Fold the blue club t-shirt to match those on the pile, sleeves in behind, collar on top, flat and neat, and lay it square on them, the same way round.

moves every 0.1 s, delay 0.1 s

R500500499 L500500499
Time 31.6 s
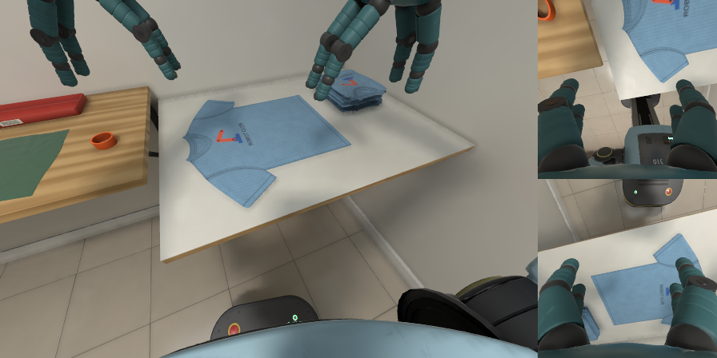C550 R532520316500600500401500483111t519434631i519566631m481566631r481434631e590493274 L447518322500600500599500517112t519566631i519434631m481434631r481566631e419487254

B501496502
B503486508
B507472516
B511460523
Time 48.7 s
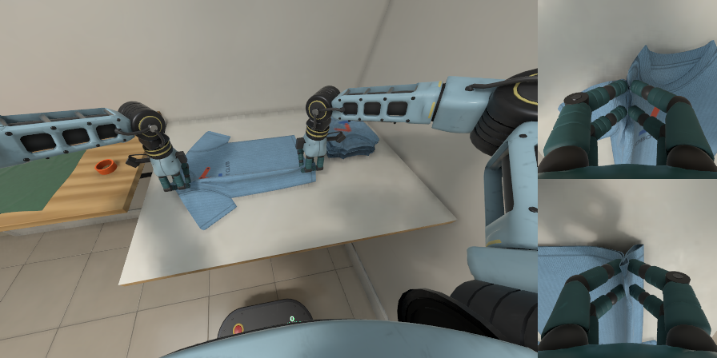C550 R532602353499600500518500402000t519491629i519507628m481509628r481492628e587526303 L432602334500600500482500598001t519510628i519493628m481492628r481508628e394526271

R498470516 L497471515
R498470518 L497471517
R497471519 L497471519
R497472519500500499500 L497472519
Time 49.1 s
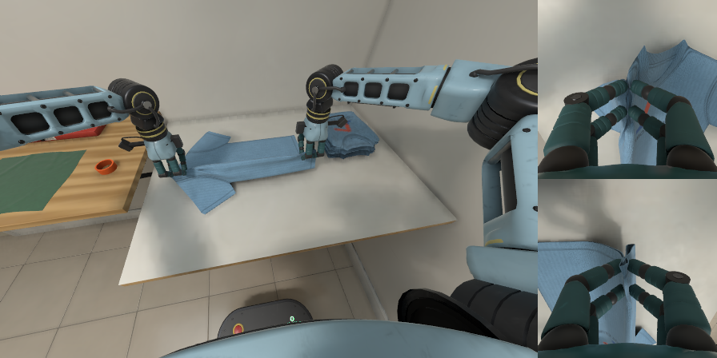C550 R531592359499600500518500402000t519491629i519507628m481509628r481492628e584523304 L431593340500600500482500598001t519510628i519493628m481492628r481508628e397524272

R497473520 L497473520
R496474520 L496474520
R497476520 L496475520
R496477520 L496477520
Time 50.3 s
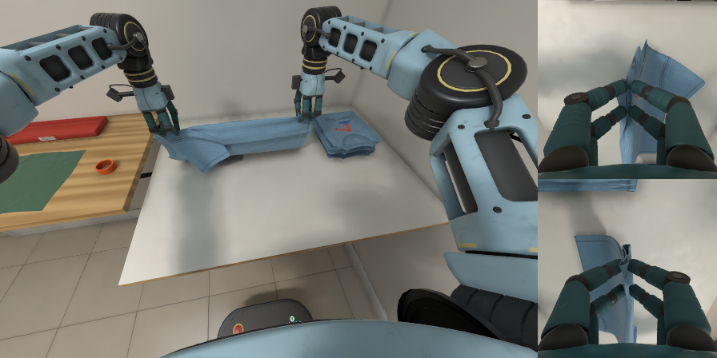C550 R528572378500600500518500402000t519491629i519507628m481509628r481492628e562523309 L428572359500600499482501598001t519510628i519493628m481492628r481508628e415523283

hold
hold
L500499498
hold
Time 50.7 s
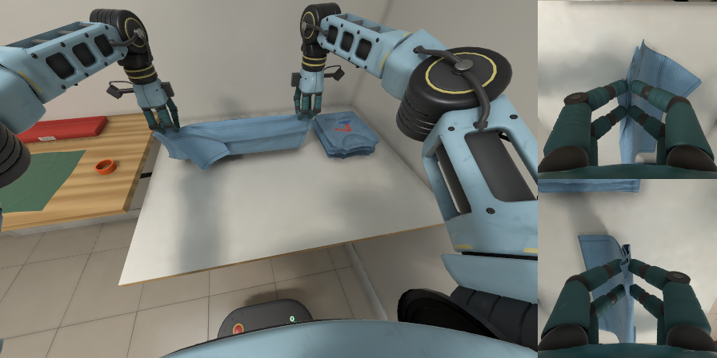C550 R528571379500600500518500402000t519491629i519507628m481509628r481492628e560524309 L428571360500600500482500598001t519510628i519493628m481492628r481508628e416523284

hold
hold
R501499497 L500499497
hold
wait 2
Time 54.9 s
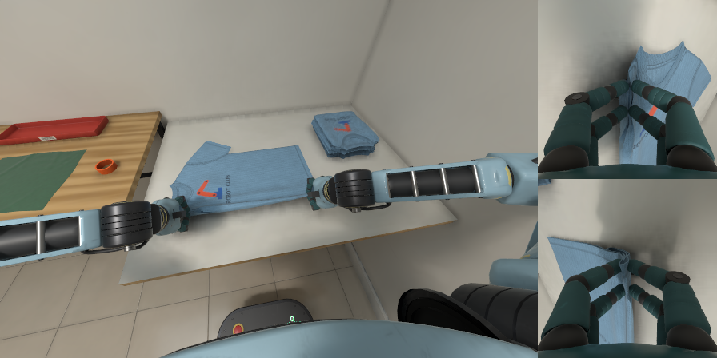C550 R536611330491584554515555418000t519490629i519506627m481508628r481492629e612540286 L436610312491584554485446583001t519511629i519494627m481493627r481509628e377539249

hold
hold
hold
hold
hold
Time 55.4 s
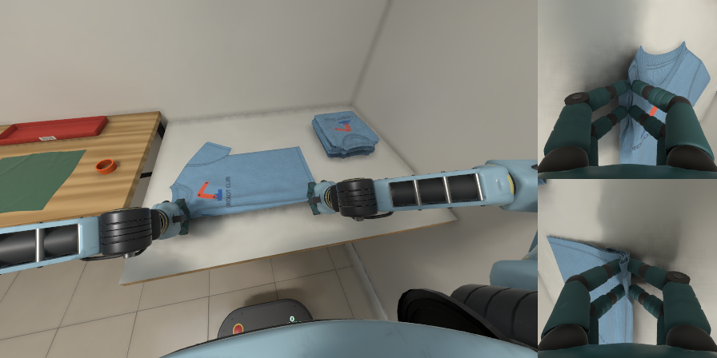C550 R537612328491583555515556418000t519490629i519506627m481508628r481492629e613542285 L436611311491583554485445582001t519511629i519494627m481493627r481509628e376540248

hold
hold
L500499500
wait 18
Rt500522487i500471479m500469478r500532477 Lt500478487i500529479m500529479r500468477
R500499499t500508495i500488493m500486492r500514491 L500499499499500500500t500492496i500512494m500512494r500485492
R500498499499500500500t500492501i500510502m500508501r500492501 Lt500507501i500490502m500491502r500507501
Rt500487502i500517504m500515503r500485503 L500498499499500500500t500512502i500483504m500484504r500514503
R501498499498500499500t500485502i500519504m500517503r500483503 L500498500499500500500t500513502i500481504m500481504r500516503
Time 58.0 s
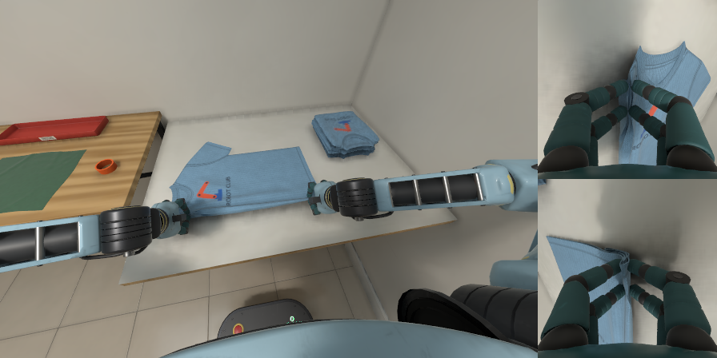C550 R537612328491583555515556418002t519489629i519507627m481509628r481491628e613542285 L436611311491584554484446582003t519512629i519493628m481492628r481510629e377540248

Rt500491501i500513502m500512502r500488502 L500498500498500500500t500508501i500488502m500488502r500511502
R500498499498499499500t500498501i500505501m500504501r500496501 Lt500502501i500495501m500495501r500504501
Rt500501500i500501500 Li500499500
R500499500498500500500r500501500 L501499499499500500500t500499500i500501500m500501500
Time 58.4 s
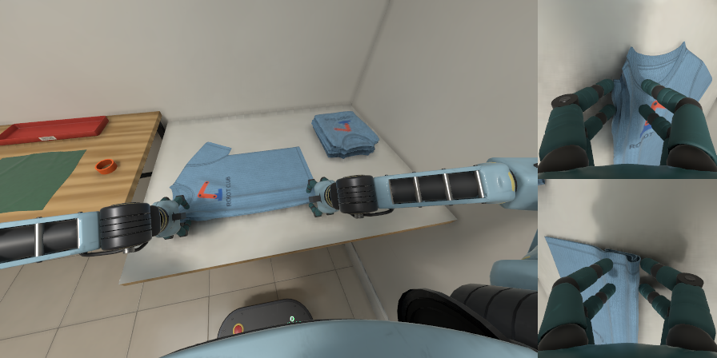C550 R537611328491584553516554417031t519476631i519524631m481523631r481476631e613541285 L436610311491585552484447583031t519524631i519476631m481476631r481523631e377540248

R500499499498500500500i500499500 L501498498498500500500i500501500
R501496496493500499500 L501496495493500499500
R502493492489500498500 L501494492488500498500
R502490489485500497500 L502490490485500497500
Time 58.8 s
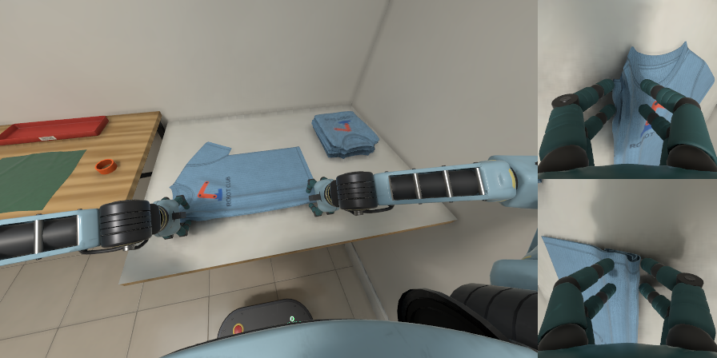C550 R537611328491586550516551415030t519477631i519523631m481523631r481477631e613540285 L436610310491586550484450585030t519523631i519477631m481477631r481523632e377539248

R501487489484500497500t500494500i500506500m500506500r500494500 L502487490484500497500t500506500i500494500m500494500r500506500
R501484491484500497500t500489500i500511500m500511500r500489500 L502484491484500497500t500511500i500489500m500489500r500511500
R501481493485500498500 L501481493485500498500
R500479495486500498500 L501479495486500498500
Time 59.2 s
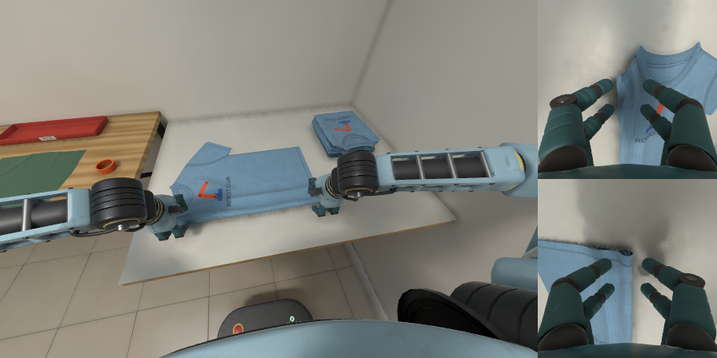C550 R537607324495594534517535408039t519472631i519527631m481528631r481473631e612538286 L437606307494594534483466592039t519528631i519473631m481473631r481527632e377536249

R500478498488500498500 L500478498488500498500
R499478504489500498500 L500480504489500498500e505487508
R498479510491500498500 L499481511491500498500
R497481517492500499500 L498483517492500499500
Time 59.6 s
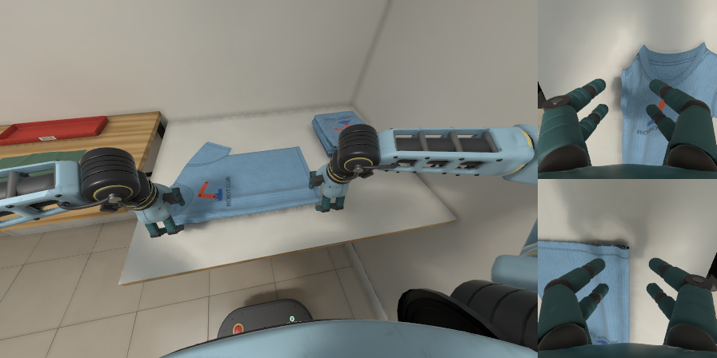C550 R538600323497598520518521404051t519466631i519534631m481534631r481466631e610534287 L437600306497598520482480596051t519534631i519466631m481466631r481534632e378533250

R496484521493500499500 L497485521493500499500
R496488522494500499500 L496488523494500499500
R496491522495500499500 L496492522495500499500
R496493521495500499500 L496494522495500499500
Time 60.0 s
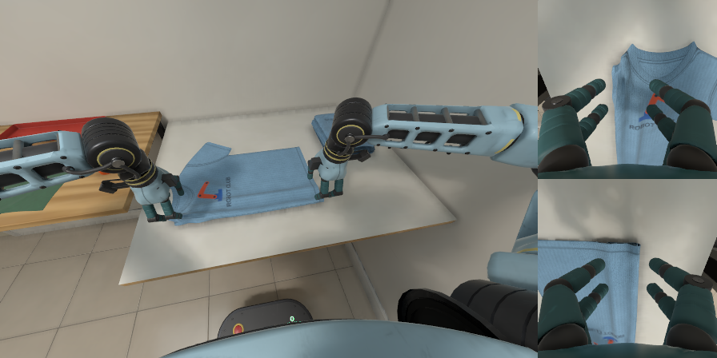C550 R536595329498599511518511402051t519466631i519534631m481534631r481466631e606531291 L436595312498599510482489598051t519534631i519466631m481466631r481534632e381530255

R496495521496500500500 L496495521496500499500
R496496521496500500500 L497496521496500499500
R496496521497500500500 L497496520497500499500
R497497520497500499500 L497497520497500500500
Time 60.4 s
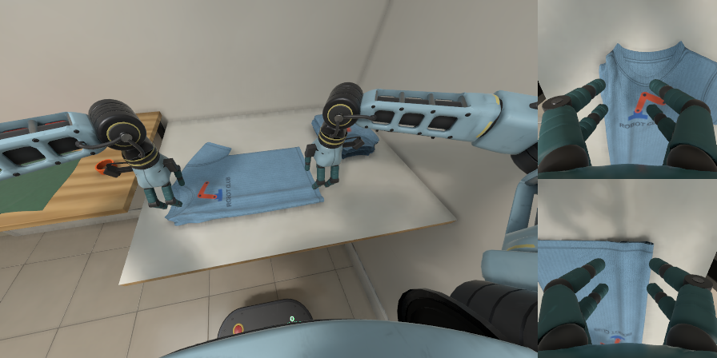C550 R535593337499600505518505402051t519466631i519534631m481534631r481466631e601530295 L435593320499600505482495598051t519534631i519466631m481466631r481534632e385529260

R497498519 L497497519498500500500
R497498518498500499500 L497498517498500500500
R497498515 L497499515
R498499510499500500500 L498499510
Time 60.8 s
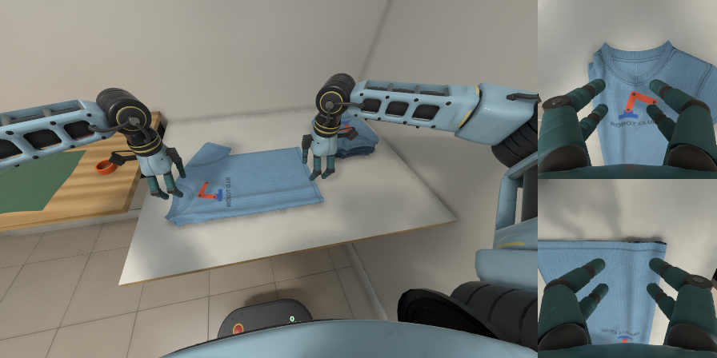C550 R534593343500600501519501402051t519466631i519534631m481534631r481466631e597530299 L434593326500600501482499598051t519534631i519466631m481466631r481534632e388529265

L499499504500500500500
hold
L500500499
hold
hold
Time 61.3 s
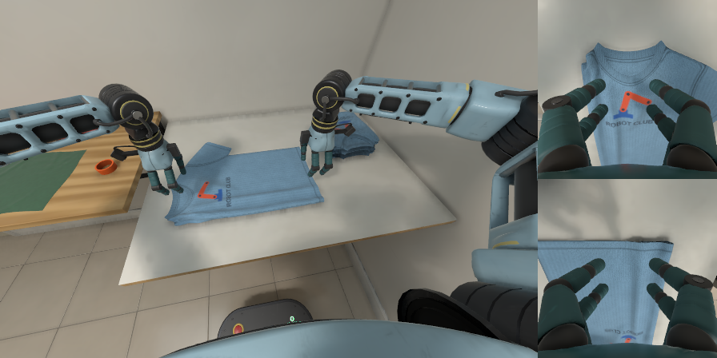C550 R533593346500600500519500402051t519466631i519534631m481534631r481466631e595530300 L433593329500600500482500598051t519534631i519466631m481466631r481534632e389529267

hold
hold
R500499500
hold
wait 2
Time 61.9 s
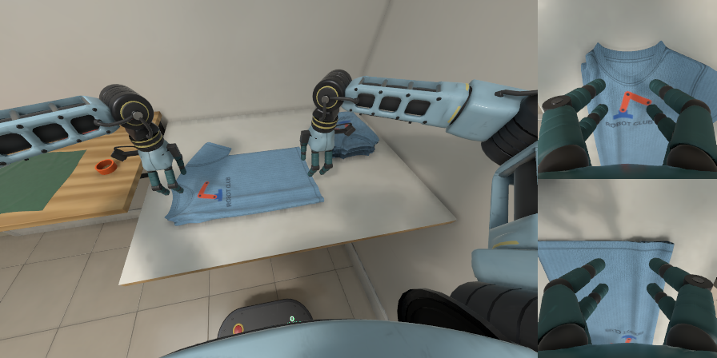C550 R533593346500600500519500402051t519466631i519534631m481534631r481466631e595530300 L433593329500600500482500598051t519534631i519466631m481466631r481534632e389529267

B501500500
B508500500
B520500500
R500501502 B531500500
B539500500
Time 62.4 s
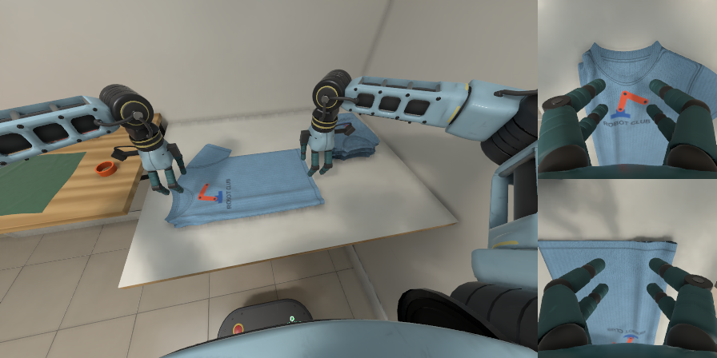C550 R533592347500600501519501402051t519466631i519534631m481534631r481466631e594530302 L433592330500600501482499598051t519534631i519466631m481466631r481534632e389530269

B541500500
B536500500
B525500500
B512500500
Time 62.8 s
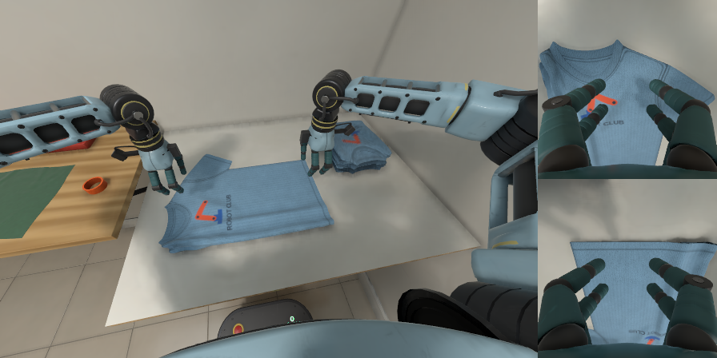C550 R534593346500600500519500402051t519466631i519534631m481534631r481466631e595530299 L433593329500600500482500598051t519534631i519466631m481466631r481534632e389529265

hold
hold
hold
hold
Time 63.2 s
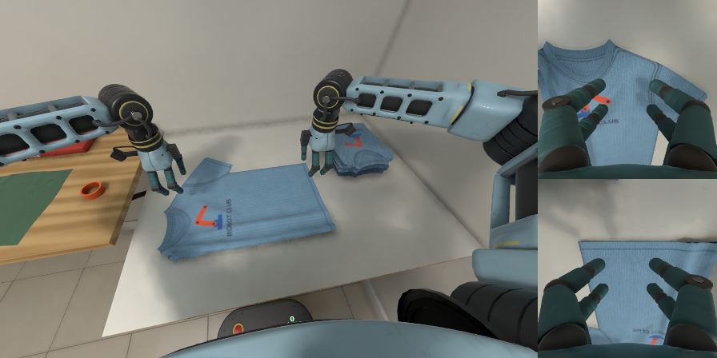C550 R534592346500600501519501402051t519466631i519534631m481534631r481466631e595530300 L433592329500600500482499598051t519534631i519466631m481466631r481534632e389529267

hold
hold
hold
hold
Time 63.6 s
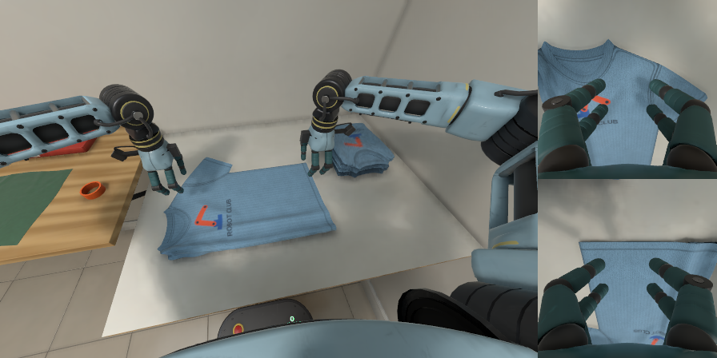C550 R533593346500600500519500402051t519466631i519534631m481534631r481466631e595530300 L433593329500600500482500598051t519534631i519466631m481466631r481534632e389529266

hold
hold
R499506501 L500506500
R498512502 L500512501
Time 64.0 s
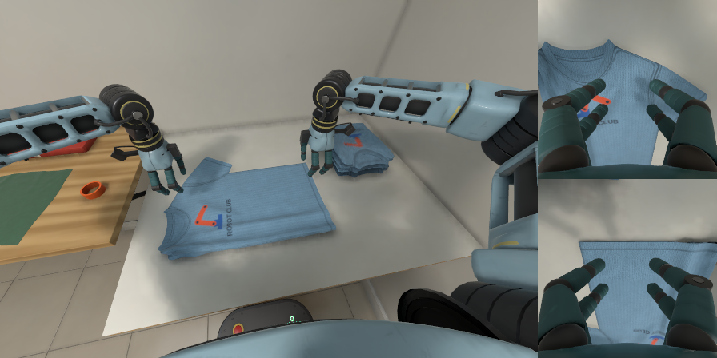C550 R533593347500600500519500402051t519466631i519534631m481534631r481466631e595530300 L433593329500600500482500598051t519534631i519466631m481466631r481534632e389529267

R497520505 L499520502
R497525506 L499525503
R497528507 L499528503500499500500
R497528507 L499528503
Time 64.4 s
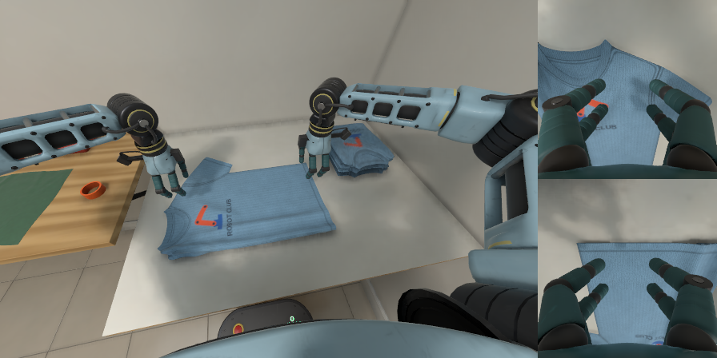C550 R533598348500600500519500402051t519466631i519534631m481534631r481466631e593532302 L433598330500600500482500598051t519534631i519466631m481466631r481534632e389532268

R497526506 L499525503
R497522505500499500500 L499521502
R498514503 L500513501
L500506500
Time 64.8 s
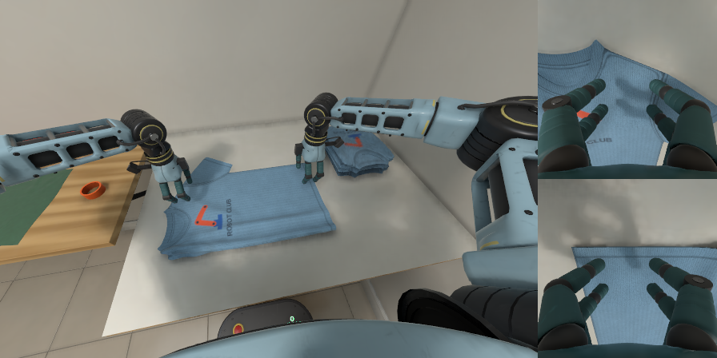C550 R532607351500600500519500402051t519466631i519534631m481534631r481466631e590536304 L432607331500600499481501598051t519534631i519466631m481466631r481534632e390535270

hold
hold
hold
R500501500 L500502499
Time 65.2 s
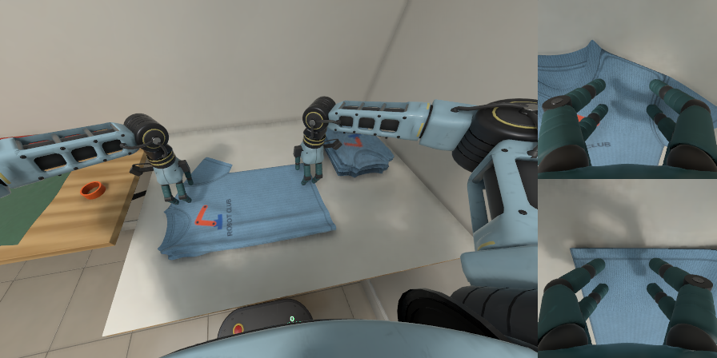C550 R531609351500600500519500402051t519466631i519534631m481534631r481466631e590537304 L432609331500600500481500598051t519534631i519466631m481466631r481534632e390536270

R500504500 L500504500
R500506499 L500507500
R500508499 L501508500
R500510499 L501509500
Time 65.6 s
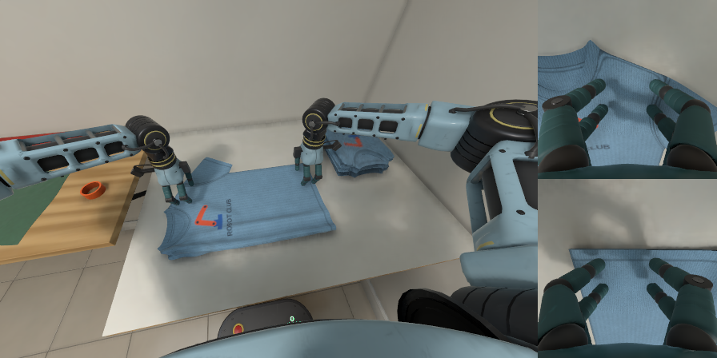C550 R531610351500600500519500402051t519466631i519534631m481534631r481466631e590537305 L432611332500600500481500598051t519534631i519466631m481466631r481534632e391536270

R500510499 L501509500
R500509499 L500509500
R501507499 L500507500
L500505499
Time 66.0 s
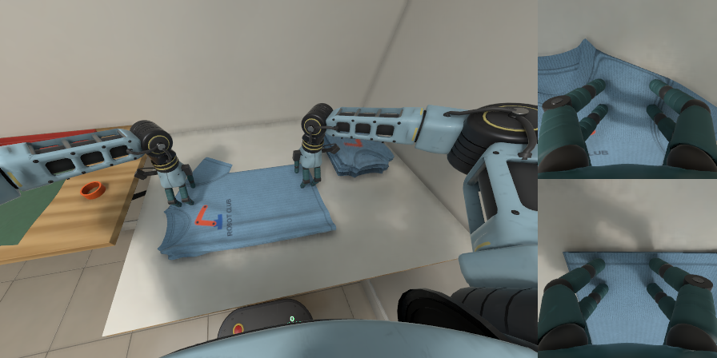C550 R531614351500600500519500402051t519466631i519534631m481534631r481466631e589539305 L433614332500600500481500598051t519534631i519466631m481466631r481534632e391538271

L500503499
R500503500
Lr500500499
L500503500500500500500
hold
Rt500503500i500495500m500495500r500505500 Lt500497500i500505500m500505500r500495500
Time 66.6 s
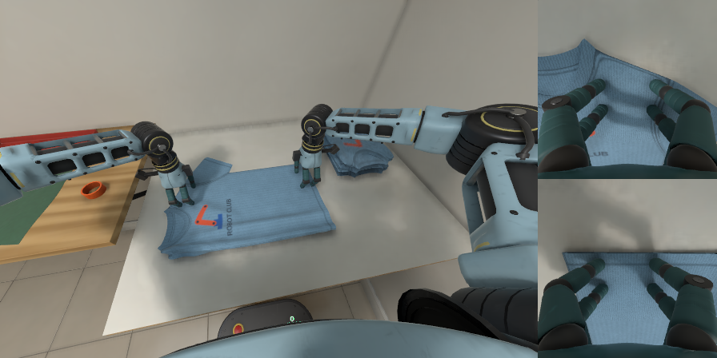C550 R531614352500600500519500402051t519466631i519534631m481534631r481466631e589539306 L433614333500600500481500598051t519534631i519466631m481466631r481534630e391538272

Rt500510499i500486498m500485498r500515498 Lt500491499i500514498m500514498r500486499
Rt500515497i500477494m500476494r500523494 L500502499t500485497i500522495m500522495r500478496
Rt500513497i500480495m500480495r500520495
Rt500509499i500488498m500488498r500511498 Lt500491499i500512498m500512498
Rt500503501i500498501m500498501r500502501 Li500503500m500503500r500497500
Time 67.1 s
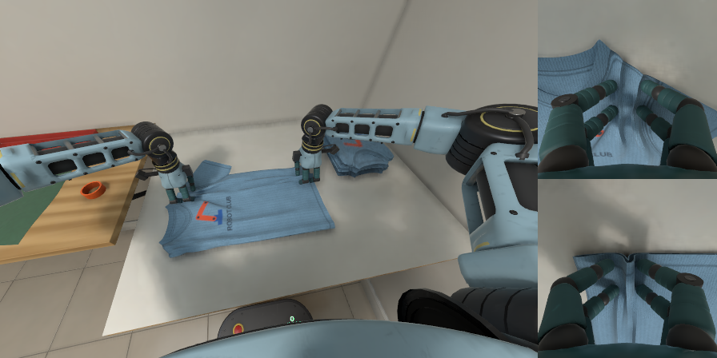C550 R531614352500600500519500402020t519479628i519516627m481516627r481484627e589539305 L433614332500600500481500598021t519521629i519483628m481483628r481517628e391538271

Ri500502502m500502502r500498502 Lt500499501i500499502m500499502r500501502
Ri500503502m500503502r500498502 Lt500500501m500498502r500503502
Rt500499501i500503502m500503502r500497502 Lt500501501i500497502m500497502r500503502
Rt500496501i500507502m500507502r500494502 Lt500505502i500493502m500494502r500506502
Rt500492502i500511502m500511502r500489502 Lt500508502i500489502m500489502r500510502
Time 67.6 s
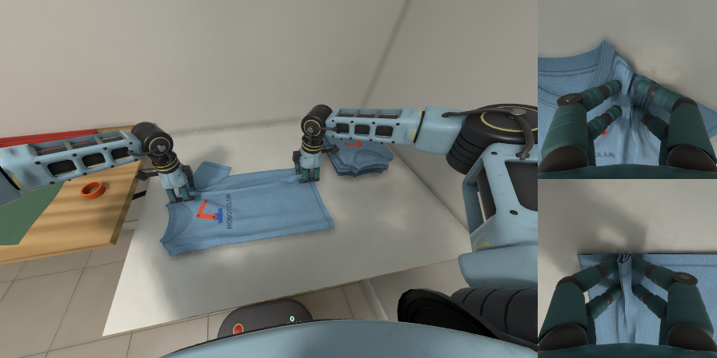C550 R531614352500600500519500402015t519482629i519514629m481514629r481486629e589539305 L433614332500600500481500598016t519517629i519485629m481485629r481515629e391538271

Rt500491502i500512502m500512502r500488502 Lt500509502i500488502m500488502r500511502
Rt500492502i500511502m500511502r500489502 Lt500508501i500489502m500489502r500511502
Rt500493501i500509501m500509501r500491501 Lt500506500i500492501m500491501r500509501
Ri500507501m500508501r500492501 Lt500505500i500493501m500493501
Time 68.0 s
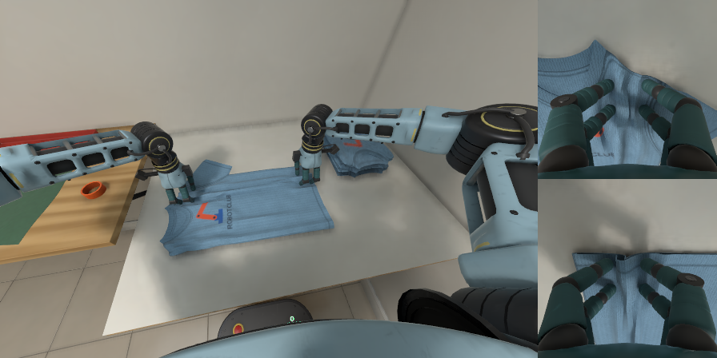C550 R531614352500600500519500402033t519475631i519524631m481524631r481476631e589539306 L433614332500600500481500598034t519525631i519475631m481476631r481524631e391538272

Rt500496500 Lr500505500
Rt500504499i500495499m500495499r500506499 Lt500496499i500506499m500506499r500493499
Rt500514497i500480495m500480495r500521495 Lt500484496i500523493m500523493r500476493
Rt500525492i500465486m500465486r500536486 Lt500473491i500539483m500539483r500461483
